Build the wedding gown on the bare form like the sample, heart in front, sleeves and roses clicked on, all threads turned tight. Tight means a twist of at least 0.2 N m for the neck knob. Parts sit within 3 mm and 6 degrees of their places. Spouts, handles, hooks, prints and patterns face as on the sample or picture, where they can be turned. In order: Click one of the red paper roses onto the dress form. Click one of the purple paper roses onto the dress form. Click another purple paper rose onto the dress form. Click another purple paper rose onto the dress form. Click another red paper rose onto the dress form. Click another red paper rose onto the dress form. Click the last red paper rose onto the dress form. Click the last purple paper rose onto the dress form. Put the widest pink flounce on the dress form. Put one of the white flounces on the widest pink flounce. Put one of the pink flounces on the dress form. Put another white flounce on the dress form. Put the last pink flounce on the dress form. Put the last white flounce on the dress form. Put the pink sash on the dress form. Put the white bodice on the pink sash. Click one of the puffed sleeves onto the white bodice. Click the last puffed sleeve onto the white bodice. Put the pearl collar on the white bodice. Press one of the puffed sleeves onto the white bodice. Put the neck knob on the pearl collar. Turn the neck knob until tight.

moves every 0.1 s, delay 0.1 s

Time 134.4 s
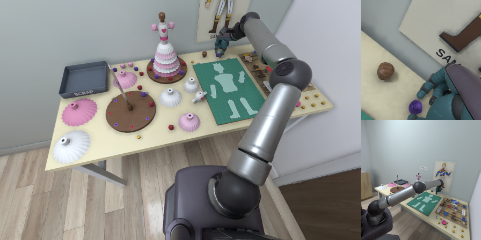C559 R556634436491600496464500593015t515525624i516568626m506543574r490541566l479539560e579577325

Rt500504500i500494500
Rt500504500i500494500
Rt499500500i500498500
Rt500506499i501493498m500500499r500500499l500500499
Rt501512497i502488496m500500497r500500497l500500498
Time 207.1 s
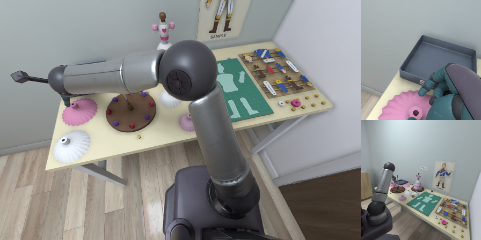C559 R391618339454588487474500596023t515520624i515573625m507544574r490540566l479539560e506546296

R501520498t500505500i500496500
R501515499
R501509499t500505500i500496500
Rt500504500i500496500
R501501499t500504500i500496500
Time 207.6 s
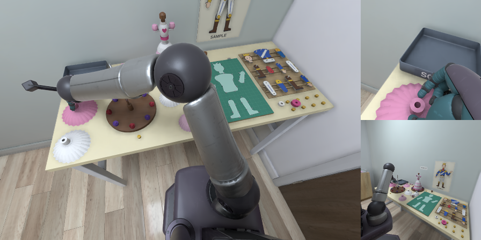C559 R391626339454588487474500596017t515525624i515570625m507544574r490540566l479539560e503547296

Rt500504500i500496500
Rt500504500i500496500
Rt500499500i500501500
Rt501504499i501496499r500500499l500500499
Rt501509498i502491498m500500497r500500497l500500497
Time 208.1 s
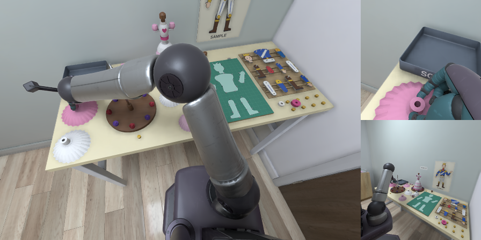C559 R391626339454588487474500596012t515529625i515566625m507544574r490540566l479539560e503547296

Rt501512497i502488497
R502493498m500500497r500500497l501500497
R504482496t501512497i501489497m500500497r500500497l501501497
R509469491500499500500m500500497
R516458485500498500500m500500497r500500497l500500498
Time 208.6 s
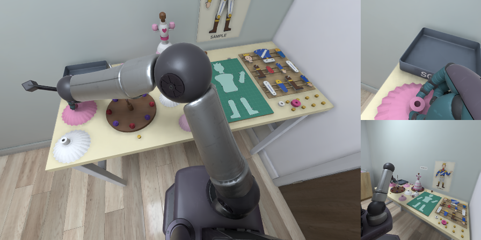C559 R392624339454588487474500596009t515530624i516564625m507544570r491540562l479539556e504547295

R523451479500497500500m500500497r500500497l500500498e534479487
R528447475500495500500e539478484
R530446474500494500500t500511497m500500497r499501497l500501498e542479482
R532447474500492500500
R533447474500491500500m500500497
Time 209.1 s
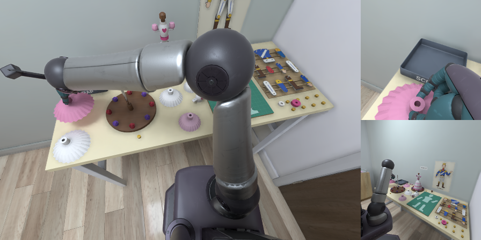C559 R401604331454588485469500595009t516530624i516564625m507544566r490540558l479540553e518538289

R534447476500490500500
R534447478500489500500m500501499r500502499l500501499
R536447481500488500500
R538447485500487499500
R540447490500486499500
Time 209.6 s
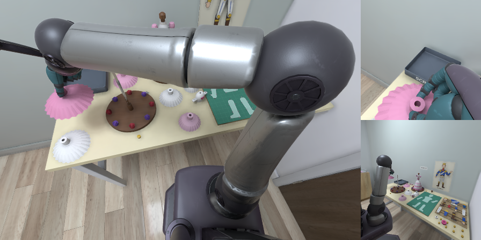C559 R415582321457588479456500590009t515530624i516564625m507545563r490542556l478542551e535531277

R541450497499486500500
R543454506499485500500
R543461518499485500500
R543470531500485500500
R542482541500486501500e512503527
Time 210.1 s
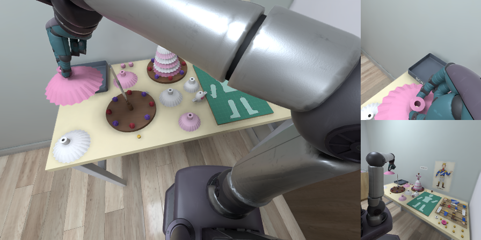C559 R432562321463588471439500579009t515530624i516564625m507545563r490543556l478542551e542529265

R539493547500487501500
R532502544500489500500
R523508534500491500500
R513509521500494500500
R507505510
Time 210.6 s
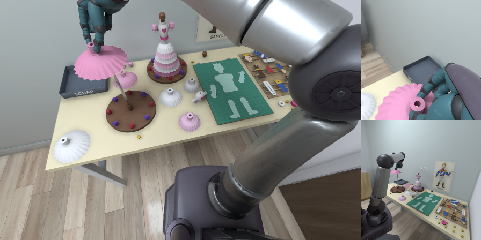C559 R447559338468588464425500567009t515530624i516564625m507545563r490543556l478542551e547531278

hold
R502500500
hold
hold
R501513499
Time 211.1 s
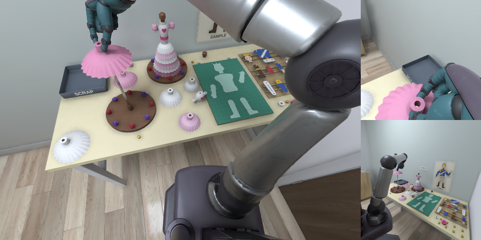C559 R448561340469588464424500565009t515530624i516564625m507545563r490543556l478542551e548532281

R501526498
R501532498
R501529498
R502523499
R502519499500500500500
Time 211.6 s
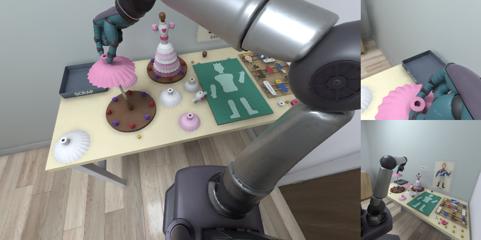C559 R448571340469588463424500565009t515530624i516564625m507545563r490543556l478542551e549532280

R501517499
R501518499
R501527499
R501539499
R501549499
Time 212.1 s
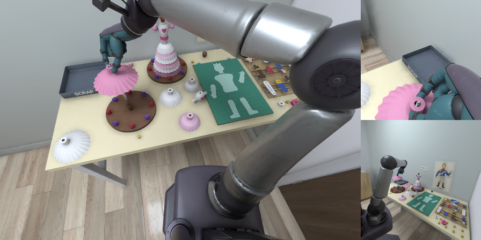C559 R448581340469588463424500565009t515530624i516564625m507545563r490543556l478542551e550532281

R501555499
R501558499
R501560499
R501560499
R501558498
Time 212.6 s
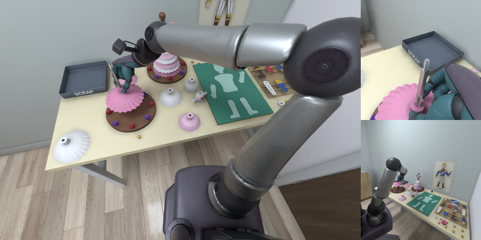C559 R448605340469588463424500565009t515530624i516564625m507545563r490543556l478542551e552535288

R501548498
R501537499
R501522499
hold
R501502499
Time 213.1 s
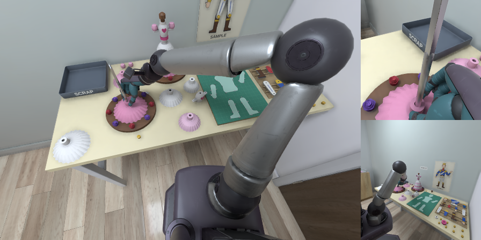C559 R448622340469588463424500565009t515530624i516564625m507545563r490543556l478542551e553540298

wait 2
R501499499t500506499i501494499
R501498499t499500500i500499500
Rt500498500i500502500
R501495500t500500499i500500499
R504487504t500498500i500502500
R507476510t500496500i500504500
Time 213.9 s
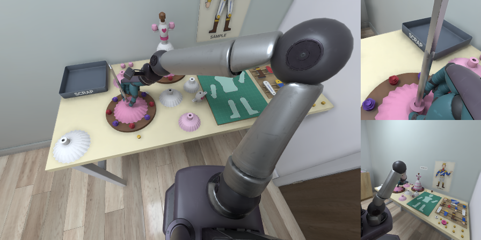C559 R448622340469588463424500565012t515528624i515566625m507545563r490543556l478542551e553540298

R506464518500499500500t500491500i500508500m500499505r500500503l500498504
R500457525t500493500i500505500m500500506r500499504l500499503
R487457528500498500500m499500506r500498507l501498506
R474461527t500499500m499500506l501499504
R458468519500498500500r500501503l500500503
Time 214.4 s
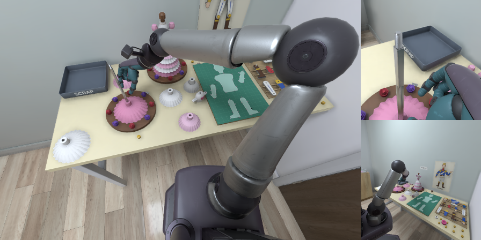C559 R449608348469588463423500564023t515521624i515573625m507545569r490541560l478540555e552539297

R446473509500498500500m500499504r500500502l500500502
R439481495m500500502r500500502
R437487482501498500500m500500501r500499502
R440493470501498501500l501500501
R444498460501498501500
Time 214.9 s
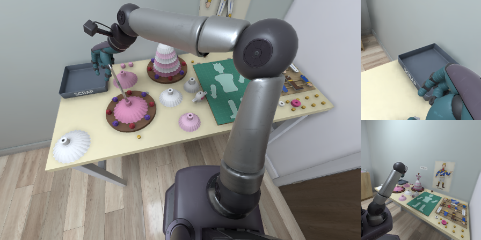C559 R427598351471588462421501561023t515520624i516573625m506544574r490541565l478539559e537543305

R450504453500498501500l500500501
R455508447
R462513443500498500500e478498489
R468516440
R476521439
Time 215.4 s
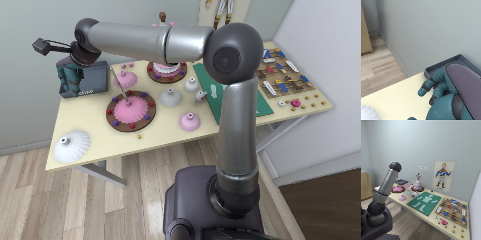C559 R405600332472588461419500559023t515520624i516573625m506544574r490541566l478539560e524543302

R481524438500499501500
R488529440500498501500
R494531445
R499529457
R502523470
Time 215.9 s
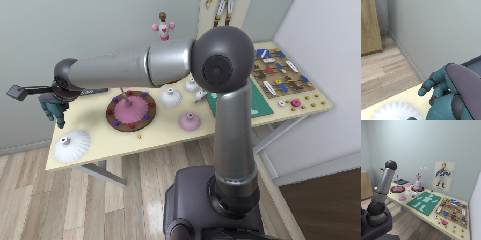C559 R397611307473588460418500557023t515520624i516573625m506544574r490541566l478539560e518541295

R503514484
R502507492
hold
hold
hold
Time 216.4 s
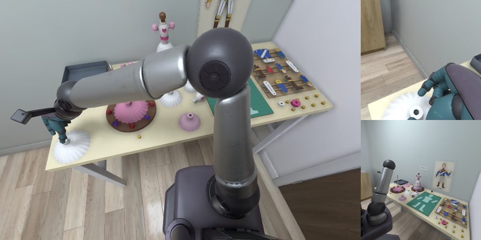C559 R397617299473588460418500557023t515520624i516573625m506544574r490541566l478539560e517540292

hold
hold
R501499500
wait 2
R501507500
R501516500
R501521500
R500520500t500505500i499496500
R500515500
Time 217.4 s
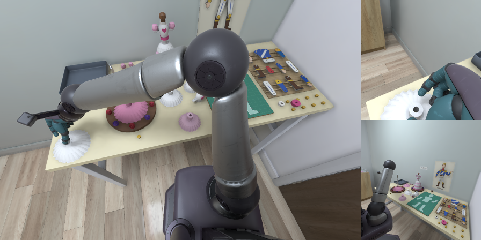C559 R397622300473588460418500557023t515520624i516573625m506544574r490541566l478539560e515541294

R501510499t500505500i500496500
Rt500504500i500495500
Rt500504500
Rt500504500i500495500
Rt500504500i500495500
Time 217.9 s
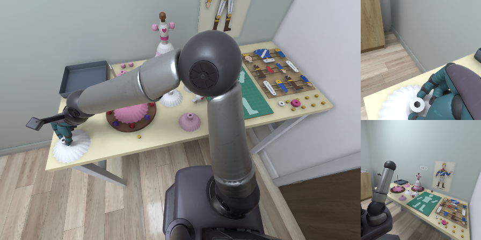C559 R397626300473588460418500557013t515527624i515567625m506544574r490541566l478539560e514542295

Rt500500499i500499500
Rt500505499i501495499m500500499l501500499
Rt501509497i502491497m500500497r500500497l501500497
Rt501512497i502488496
R501492500m500500497r500500497l501500497
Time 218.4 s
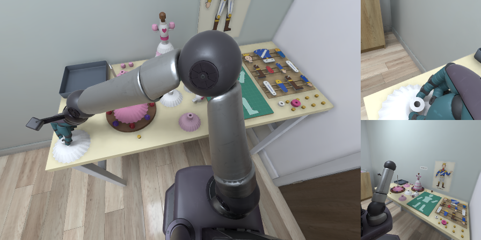C559 R397626300473588460418500557010t515529624i516564625m506544573r490541565l479539559e514542295

R501480500t501512497m500500497r500500497l501500497
R504464501m500500497
R508449502500501500500m500500497r500500497l500500498
R514439505m500500497r500500497l500500498
R519434509500502500500
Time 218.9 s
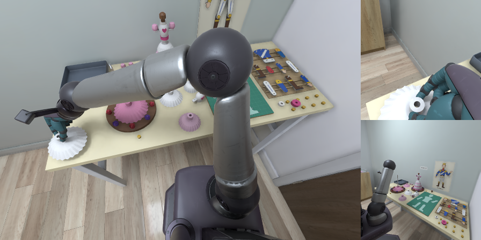C559 R398616300472588460418500557009t515529624i516563625m506544568r490540560l479539554e518539292

R524434512500502500500m500500497r500501498l500501498
R528436515
R531439518500502500500
R534441521m500501498r499501499l500501499
R536444524500502500500
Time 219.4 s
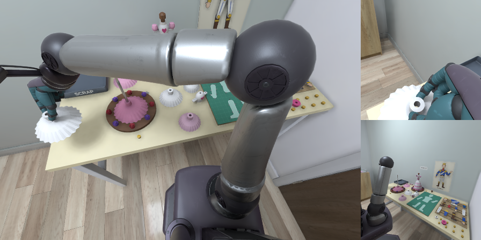C559 R408589306471588461420500560009t516529624i516563625m506544564r491541558l479540552e530533283

R539446527
R541451530500502500500r500501499l500501499
R543455533
R546461537500502499500
R548467541
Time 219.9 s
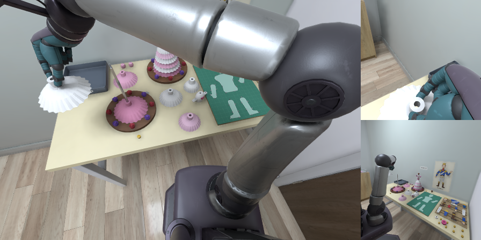C559 R424567318470588462422500562010t516529624i516563625m506545563r490542556l478542551e538530276

R548476543500502500500
R548487544
R542498539500502500500
R532507530
R520509518
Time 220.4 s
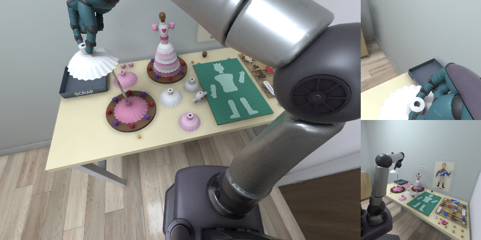C559 R443558336469588463423500564010t516529624i516563625m506545563r490542556l478542551e542530276

R511507508
hold
hold
hold
hold
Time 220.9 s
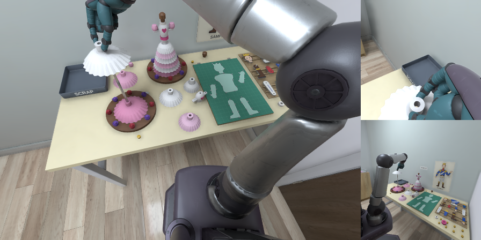C559 R448561341469588463424500565010t516529624i516563625m506545563r490542556l478542551e543531277

hold
hold
R501499498
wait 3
R501514499
R501528499
R501533498
R501529498
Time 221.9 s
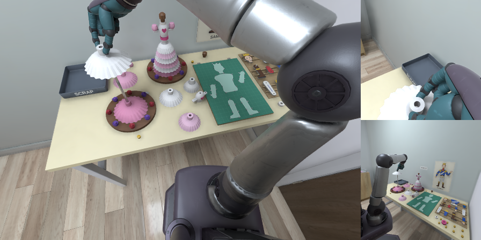C559 R448565341469588463424500565010t516529624i516563625m506545563r490542556l478542551e543530276

R502523498
R502520499
R501519499
R501523499t502512497r500501500
R501534499
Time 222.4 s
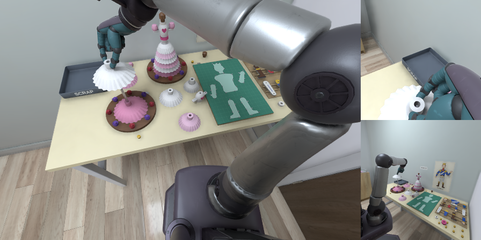C559 R448576340469588463424500565010t516529624i516563625m506545563r490542556l478542551e544530275

R501547499e505503510
R501557499
R501561499
R501563498
R501561498
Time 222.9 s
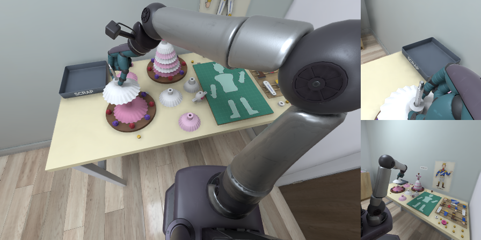C559 R448595341469588463424500565010t517530624i516563625m506545563r490543556l478542550e545532280

R501553498
R501541498
R501524498
R501511498
hold
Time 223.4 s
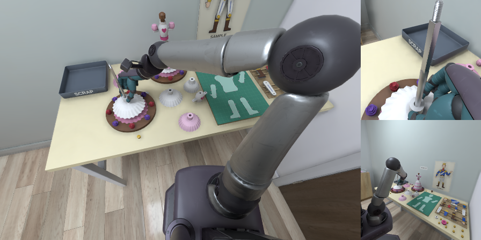C559 R448616340469588463424500565010t517530624i516564625m506545563r490543556l478542550e546535289

hold
hold
R501499499t500506499i501495499
R501498499t500499500i500499500
Rt500498500i500502500
R501496500t500499500i500500499
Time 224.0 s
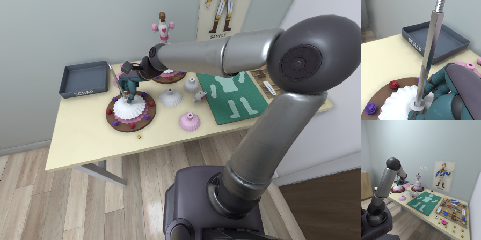C559 R448617340469588463424500565011t517529624i516565625m506545563r490543556l478542550e546535290

R504490506500501500500t500498500i500502500
R507484514500502500500t500496500i500504500
R505484527500504500500t500493500i500507501m500499505r500498503l500498504
R500490539500506500500t499494500m500499506r500499503l500499503
R489498550500509500500m500500506r500498506l501498506
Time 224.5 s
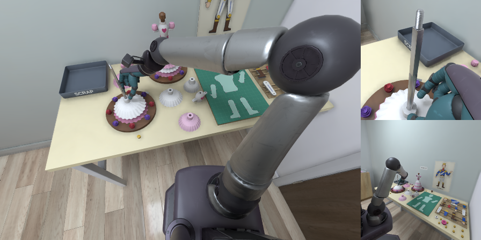C559 R450613345469588464425500566018t516524624i516570625m506545564r490543557l478541551e546535289

R480504558500511500500i499501500m500500506l501499503
R472507560500512500500m500500505l500500502
R468508560501512500500m500499504r500500502l500500502
R469507559501512500500m500500502r500500502
R472506556501511501500r500500502
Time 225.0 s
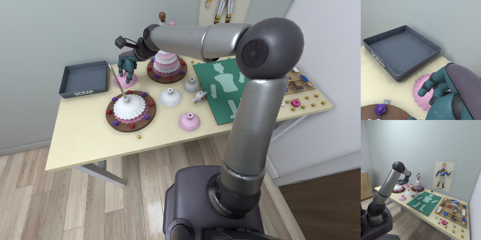C559 R441614368464588468435501576023t516521624i515573626m506544573r490541563l478540557e538542304

R479506546501510501500r500500502l500500502
R487506534501508500500
R494504519l501500501
hold
hold
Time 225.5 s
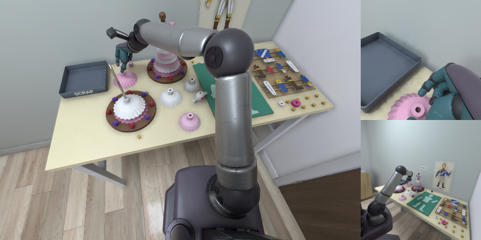C559 R433617387460588474446501584023t516521624i515573626m506544574r490541566l478539559e527551314

hold
hold
R501507500
R501515500
R501520500
R501519499t499505500i500494500
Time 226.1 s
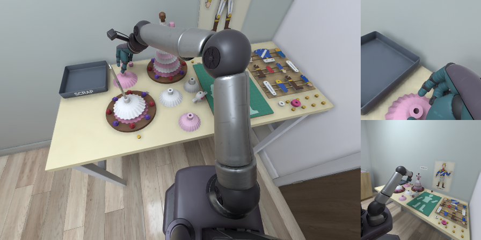C559 R432620388460588474446500584023t516521624i515573626m506544574r490541566l479539559e526552315

R501514499
R501509499i500494500
R500504499t500504500i500494500
Rt500504500i500494500
Rt500504500i500494500
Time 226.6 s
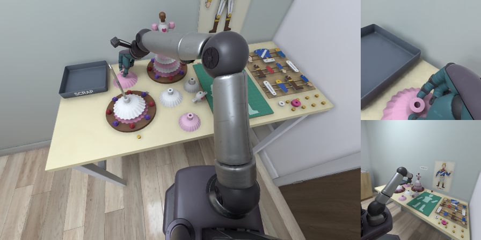C559 R432626388460588474446500584014t515526624i515566626m506544574r490541566l479539559e526554316

R501499499t500504500i501493500
Ri501495498
Rt501508498i502492497m500500498r500500498l500500498
R501493499t501513496i502488495m500500497r500500497
R501483499m500500497l500500497
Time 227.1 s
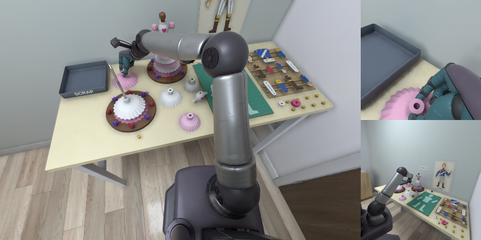C559 R432626388460588474446500584010t515527625i516561625m506544574r490541565l479539559e526554316

R502468497500498501500t501514496i501488496m500500497r500500497
R504454494500496501500m500500497r500500497l501501498
R506444491500495500500t501513497m500500497l501501498
R508439487500494500500m500500497r500500497l500501498
R510438483500494500500
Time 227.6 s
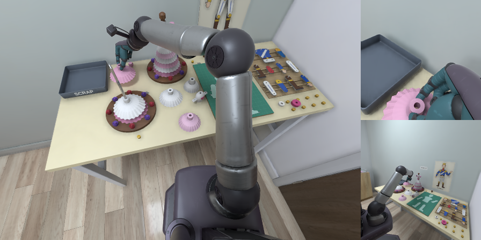C559 R433613386460588473444500583009t515528624i515561625m507544569r490541561l479540555e528550313

R511437480500494500500m500500497r500501497l500500498
R511438477500494500500
R510439475500494500500i502488497m500500497l500501498
R510441473500493500500r499501498
R510442470500493500500
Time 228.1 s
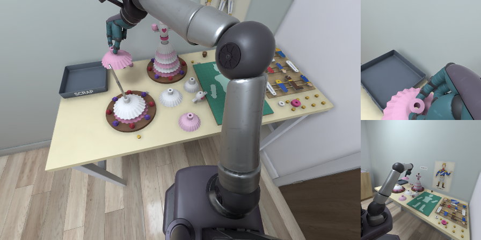C559 R437587378463588470437500577009t515528624i515561625m507544565r491542557l479541552e531543305

R510445466500494500500
R511448461500494500500
R512454456500494500500
R513462450500494500500
R514474447499494500500
